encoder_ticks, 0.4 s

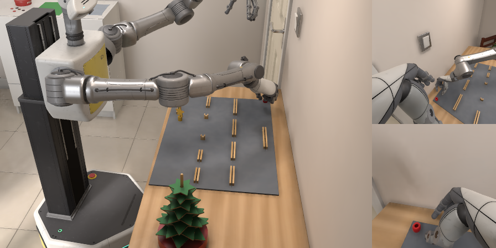R joints 94 19 -82 49 -99 42 -111, 792 171 51, 2 50 -86, 100 -5 0, 17, tips 15 27 134, 17 74 135, 7 47 80, -11 43 71. L joints 77 66 -18 81 106 -100 20, 639 332 349, -22 -37 -90, -86 52 0, 104, tips 9 10 133, 25 -112 135, 6 -113 135, -11 -113 131. Torso joints 531. Base. Camera 749 -1334 893, -16 82 -55, 98 19 -1
3114,2262,1113,2601,922,2525,789,17,15,27,134,17,74,135,7,47,80,-11,43,71,2921,2801,1842,2974,3256,911,2273,104,9,10,133,25,-112,135,6,-113,135,-11,-113,131,531,0,0,2048

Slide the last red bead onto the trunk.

3111,2229,1112,2566,920,2519,786,17,15,27,134,17,74,136,7,47,80,-11,44,71,2921,2801,1842,2973,3256,911,2272,104,9,10,133,25,-112,135,7,-113,135,-11,-113,131,531,0,0,2048
